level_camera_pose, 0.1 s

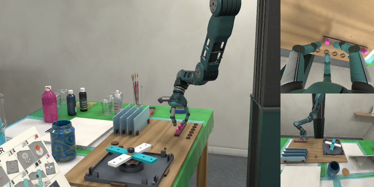R 182 662 1912, 0 100 0, 55 0 84, 40, tips 0 -29 153, 24 14 153, -24 14 153. Base. Camera 753, -1 25 97, 100 3 0
R545666728500600500555500584040t500500500i500500500m500500500 B500500500

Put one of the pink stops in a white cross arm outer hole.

R545666728500600500555500584038t500503500i498498500m502498500
